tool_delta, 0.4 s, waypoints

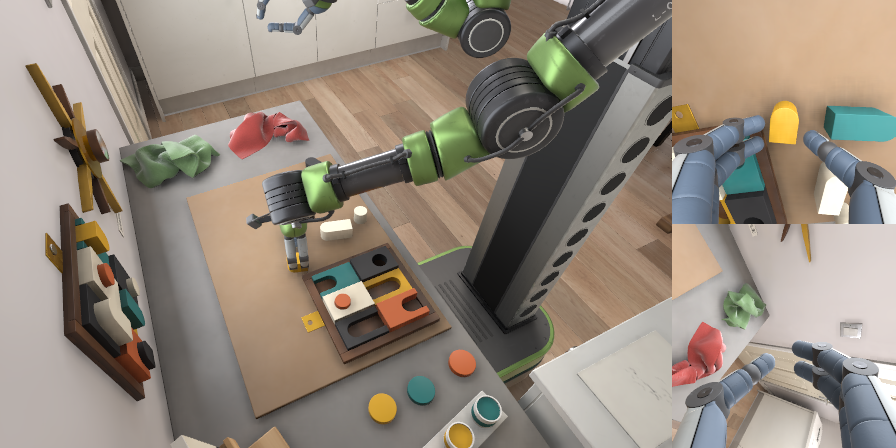R -144 379 897, -87 50 1, -50 -87 1, 17, tips 0 -17 145, 12 16 146, -12 17 147. L -89 700 531, 1 100 -2, -15 2 99, 38, tips 0 28 145, 12 -27 146, -12 -27 147. Base. Camera 1542, -1 76 65, 100 1 0

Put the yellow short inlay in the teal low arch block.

R500500501500500500499t500501500i500500500m500500500 L500500514500500500499t500500500i500500500m500500500 B500499500
